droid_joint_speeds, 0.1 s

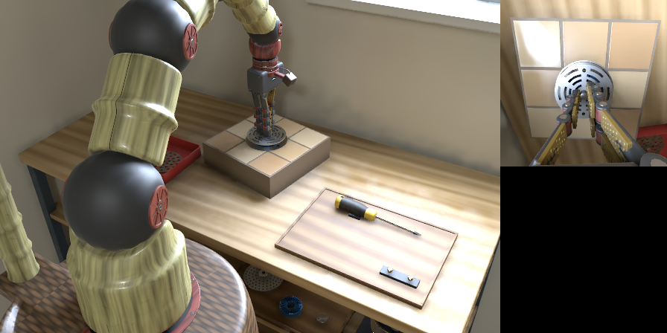R joints -19 47 23 58 0 51 -66, 738 241 110, 0 0 -100, -100 10 0, 12. Torso joints 322. Base. Camera -290 -450 849, 66 48 -57, 57 -82 -3

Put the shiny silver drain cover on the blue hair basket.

[0.00, 0.05, 0.01, -0.02, 0.00, -0.04, 0.00, 0.94, 0.000, 0.000, 0.000, 0.00]
